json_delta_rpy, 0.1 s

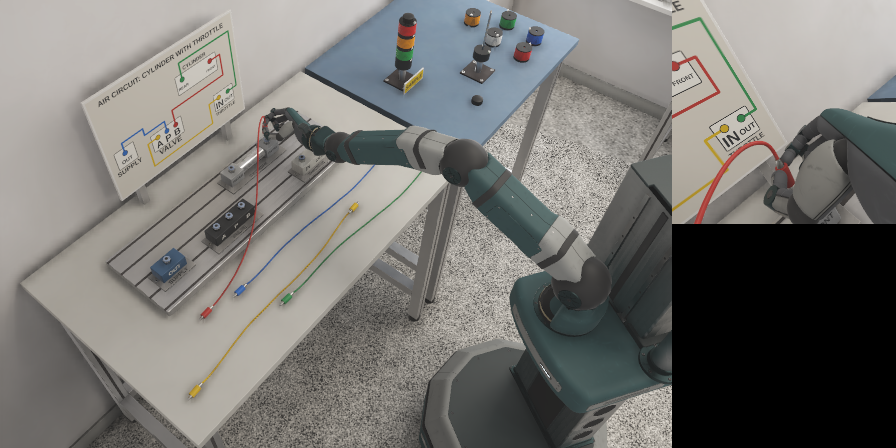R 574 -686 959, 91 -29 -31, -28 -96 6, 3, tips 18 33 107, 19 57 107, 6 45 62. Base. Camera 748 518 2095, -18 -59 -79, -96 29 0

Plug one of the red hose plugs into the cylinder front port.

{"arm": {"position": {"x": -0.4, "y": -0.8, "z": -2.1}, "rotation": {"roll": -0.3, "pitch": 0.6, "yaw": 0.5}, "grip": 0.00}}
